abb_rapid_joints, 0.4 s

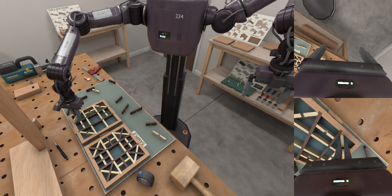R joints 88 49 -117 67 -62 10 -85, 540 -402 54, 0 0 -100, 27 -96 0, 7. L joints 14 129 -19 125 -65 29 120, 329 433 291, 0 0 -100, 0 100 0, 110. Torso joints 879. Base. Camera 906 192 702, -67 -29 -68, -38 92 -2
T_ROB_R: MoveAbsJ [88.1,49.3,-117.3,67.2,-62.5,9.6,-84.8], vmax, fine, tool0;
T_ROB_R: g_MoveTo 7.3;
T_ROB_L: MoveAbsJ [13.7,128.8,-19.5,124.6,-64.9,29.1,119.7], vmax, fine, tool0;
T_ROB_L: g_MoveTo 110.0;
Set_torso [879.2];
Set_base [0.0,0.0,0.0];

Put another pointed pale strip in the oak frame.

T_ROB_R: MoveAbsJ [87.7,49.0,-117.3,66.8,-62.1,9.6,-84.9], vmax, fine, tool0;
T_ROB_R: g_MoveTo 0.3;
Set_base [-0.1,-0.1,0.0];
